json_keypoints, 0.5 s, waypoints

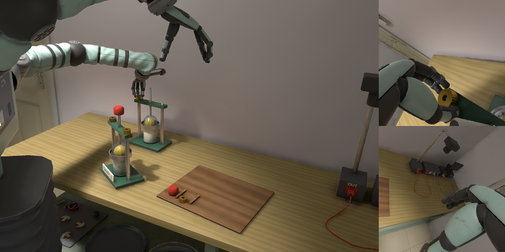R 509 -108 558, 0 0 -100, 100 0 0, 81, tips 13 -10 103, 18 89 104, 3 90 105. L 441 640 223, 0 0 -100, 44 -90 0, 30, tips 13 -18 105, 20 -60 105, 5 -61 105. Base. Camera 368 -883 723, 18 90 -39, 98 -18 4
{"right": {"points": [508.4, -107.5, 678.4, 458.4, -107.7, 558.3, 559.0, -107.8, 558.5], "thumb": [12.6, -10.3, 103.3], "index": [17.8, 89.0, 104.3], "middle": [3.4, 89.6, 105.3]}, "left": {"points": [441.0, 639.9, 343.1, 452.1, 616.9, 223.2, 430.0, 662.2, 223.0], "thumb": [12.6, -17.6, 104.7], "index": [20.1, -60.5, 105.4], "middle": [5.0, -60.7, 105.1]}, "base": [0.0, 0.0, 0.000]}

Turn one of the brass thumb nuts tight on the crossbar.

{"right": {"points": [508.9, -108.1, 678.5, 458.5, -108.0, 558.6, 559.1, -108.1, 558.4]}, "left": {"points": [438.3, 639.6, 342.7, 442.9, 626.0, 222.7, 434.0, 653.0, 222.7], "thumb": [12.8, -26.1, 103.6], "index": [20.1, -55.3, 105.4], "middle": [5.0, -56.5, 104.1]}, "base": [0.4, -0.4, 0.000]}
